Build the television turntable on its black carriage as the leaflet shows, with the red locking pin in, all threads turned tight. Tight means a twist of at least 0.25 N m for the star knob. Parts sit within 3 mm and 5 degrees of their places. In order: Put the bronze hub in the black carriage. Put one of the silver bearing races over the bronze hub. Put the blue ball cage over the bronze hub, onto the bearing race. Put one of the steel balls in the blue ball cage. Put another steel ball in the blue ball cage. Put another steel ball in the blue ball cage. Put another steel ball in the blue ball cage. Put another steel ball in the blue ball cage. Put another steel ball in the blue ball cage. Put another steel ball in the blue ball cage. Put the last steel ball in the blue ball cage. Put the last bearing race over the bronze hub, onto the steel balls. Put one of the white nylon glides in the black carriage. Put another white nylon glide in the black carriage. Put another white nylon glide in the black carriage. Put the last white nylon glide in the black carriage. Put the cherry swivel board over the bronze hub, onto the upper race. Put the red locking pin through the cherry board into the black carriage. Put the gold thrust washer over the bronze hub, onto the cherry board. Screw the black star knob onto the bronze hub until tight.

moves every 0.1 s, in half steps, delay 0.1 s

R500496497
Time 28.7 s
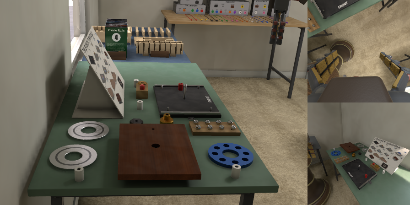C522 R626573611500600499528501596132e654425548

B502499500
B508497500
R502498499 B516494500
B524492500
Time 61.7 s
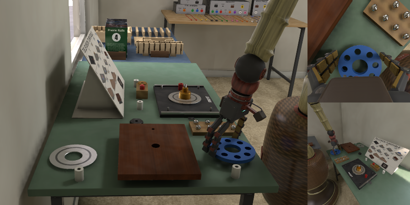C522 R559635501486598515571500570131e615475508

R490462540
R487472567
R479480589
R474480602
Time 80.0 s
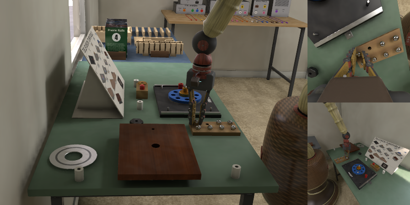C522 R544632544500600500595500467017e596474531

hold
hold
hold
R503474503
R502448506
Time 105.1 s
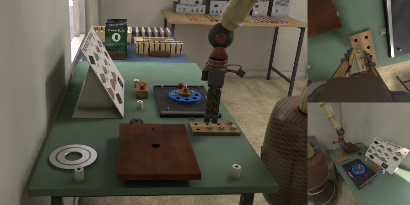C522 R555624534500600500517500599028e610467524

R503540500
R501528502
R504514502
hold
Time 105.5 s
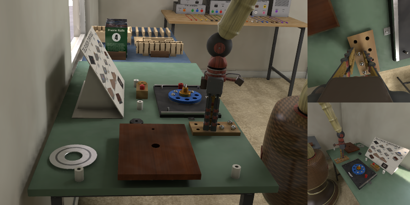C522 R555632534500600500517500599028e604471526

hold
R503498500500500500482
hold
hold
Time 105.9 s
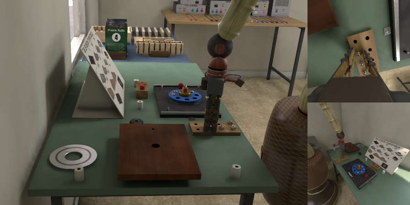C522 R555632534500600500517500599028e603471526

R501496502
hold
hold
hold
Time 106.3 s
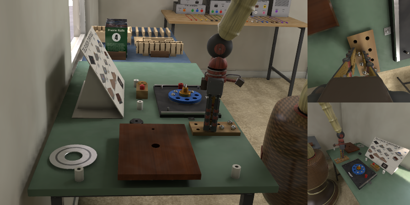C522 R555632534500600500517500599018e603471526

hold
hold
hold
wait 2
R501476504
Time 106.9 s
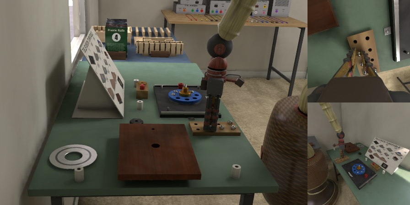C522 R555632534500600500517500599017e603471526

R498458513
R489456530500494500500
R482470553500488500500
R469482577500484500500
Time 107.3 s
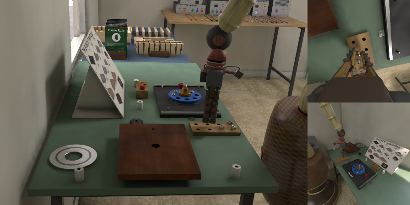C522 R554626538500600500514500599017e607468526

R462488594502482499500
R461490602503480500500
R461488602503478500500
R463488601503478500500
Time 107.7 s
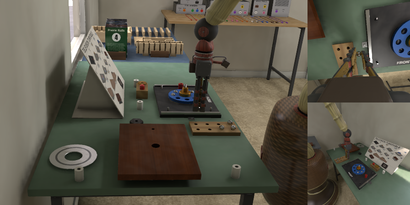C522 R545623557500600499500501600017e603470534

R462490599503480500500
R460490601504480502500
R460488601504478502500
R465490594503480500500
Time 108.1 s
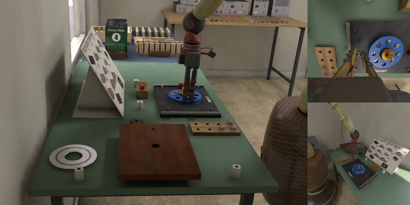C522 R537622578500600500485500599017e598473543

R468492583503482500500
R477506557501488502500
R486516530501494502500
R496512511
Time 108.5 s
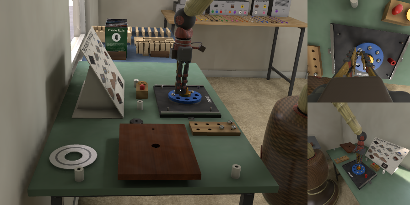C522 R531622593500600499474501597017e593478552

hold
hold
hold
hold
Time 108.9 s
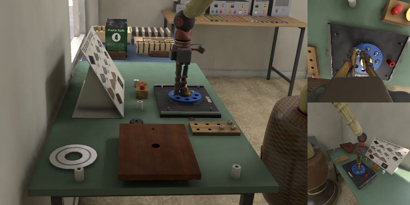C522 R531623594500600500474499597017e592479553

hold
R500498497
hold
hold
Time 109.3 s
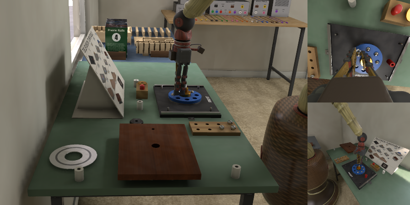C522 R530623594500600500474500597017e591479553

hold
R503508497
R503518497
R503522497
R502516499500498500510
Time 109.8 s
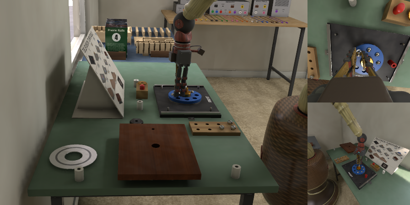C522 R530626593500600500474500597017e590480554

R503508500500498500506
hold
hold
R503498497
